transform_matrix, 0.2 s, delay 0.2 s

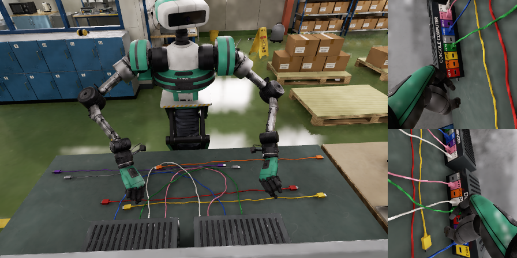R 556 -211 82, 29 -25 -92, 65 76 -1, 9, tips 16 30 124, 15 64 125, 7 43 74, -10 40 66, -22 39 59. L 556 358 85, 53 47 -70, -66 75 1, 9, tips 15 -30 124, 15 -64 126, 6 -43 74, -10 -40 66, -21 -39 59. Base. Camera 1079 38 795, -81 0 -59, 2 100 -3
right matrix: -0.707 0.646 0.289 0.556 0.595 0.763 -0.252 -0.211 -0.383 -0.006 -0.924 0.082; gripper: 0.009; thumb: 0.016 0.030 0.124; index: 0.015 0.064 0.125; middle: 0.007 0.043 0.074; ring: -0.010 0.040 0.066; little: -0.022 0.039 0.059
left matrix: -0.533 -0.658 0.531 0.556 -0.460 0.753 0.471 0.358 -0.710 0.007 -0.704 0.085; gripper: 0.009; thumb: 0.015 -0.030 0.124; index: 0.015 -0.064 0.126; middle: 0.006 -0.043 0.074; ring: -0.010 -0.040 0.066; little: -0.021 -0.039 0.059
base: 0.000 0.000 0.000

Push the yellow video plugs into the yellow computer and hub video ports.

right matrix: -0.504 0.823 0.260 0.549 0.723 0.568 -0.394 -0.219 -0.472 -0.010 -0.882 0.077; middle: 0.007 0.044 0.074; ring: -0.010 0.040 0.065; little: -0.021 0.039 0.059
left matrix: -0.370 -0.855 0.364 0.546 -0.592 0.519 0.616 0.418 -0.716 0.013 -0.698 0.078; thumb: 0.015 -0.030 0.125; ring: -0.010 -0.040 0.065; little: -0.021 -0.039 0.060
